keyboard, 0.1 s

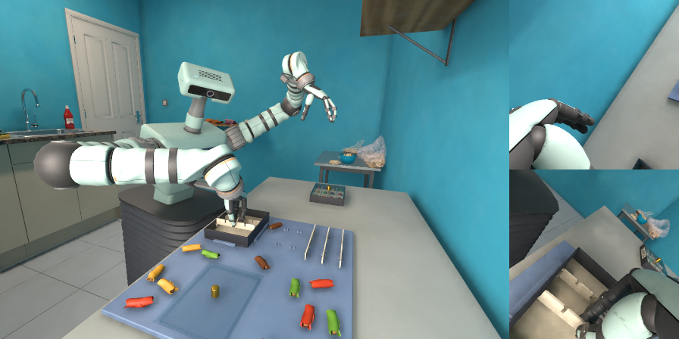R -46 286 597, -4 100 6, 45 -3 89, 0, tips 12 32 104, 17 43 106, 4 45 105. L 209 27 846, 0 100 0, -82 0 57, 81, tips 13 10 103, 18 -89 104, 3 -90 105. Camera 329, 0 24 97, 100 -2 0

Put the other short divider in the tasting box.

R> w1
